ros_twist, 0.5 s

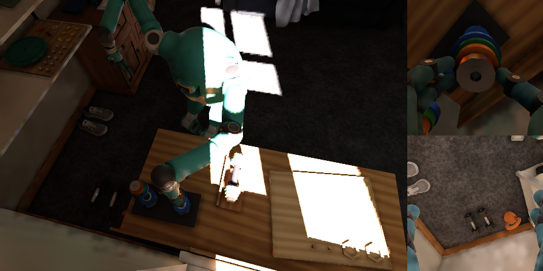R 225 -435 190, -1 -1 -100, 0 100 -1, 126, tips 0 -75 146, 12 74 147, -12 74 147. L 635 306 276, -3 -1 -100, 46 89 -2, 45, tips 0 32 145, 12 -31 147, -12 -30 147. Base. Camera 741 561 1181, -37 -30 -88, -57 82 -4

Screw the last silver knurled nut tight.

right_twist: {linear: {x: 0.000, y: 0.000, z: 0.000}, angular: {x: 0.00, y: 0.00, z: 0.00}}
right_gripper: {position: 0.126}
right_thumb: {thumb_x: 0.000, thumb_y: 0.000, thumb_z: 0.000}
right_index: {index_x: 0.000, index_y: 0.000, index_z: 0.000}
right_middle: {middle_x: 0.000, middle_y: 0.000, middle_z: 0.000}
left_twist: {linear: {x: 0.000, y: 0.000, z: 0.000}, angular: {x: 0.04, y: 0.01, z: 1.97}}
left_gripper: {position: 0.046}
left_thumb: {thumb_x: 0.000, thumb_y: 0.000, thumb_z: 0.000}
left_index: {index_x: 0.000, index_y: 0.000, index_z: 0.000}
left_middle: {middle_x: 0.000, middle_y: 0.000, middle_z: 0.000}
cmd_vel: {linear: {x: 0.000, y: 0.000}, angular: {z: 0.000}}
